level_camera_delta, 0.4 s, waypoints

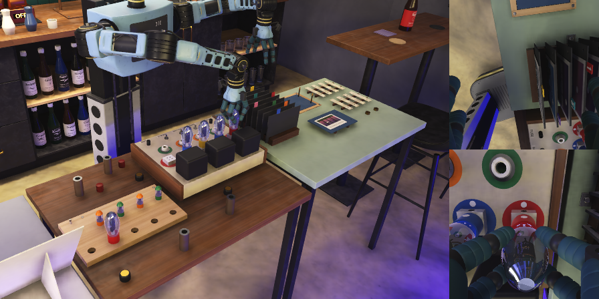R 89 791 1467, 4 100 1, 74 -3 67, 17, tips 19 -15 129, 19 18 130, -19 17 130, -19 -16 130. L 194 646 1767, 0 100 0, 54 0 -84, 112, tips 19 66 131, 19 -66 131, -19 -66 131, -19 66 131. Base. Camera 952, 4 54 84, 100 -7 0

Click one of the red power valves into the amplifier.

R500511499500500500485t499535475i500450453m500450452r502549453 L501501500500500500500 B500500500
